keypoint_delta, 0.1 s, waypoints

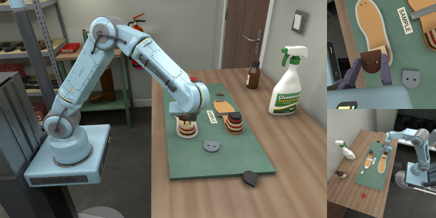R 83 475 729, 6 74 67, 100 0 -9, 47. Base. Camera 584, -2 52 85, 100 4 0

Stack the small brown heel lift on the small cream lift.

R509504480492500494475500508 B500500500
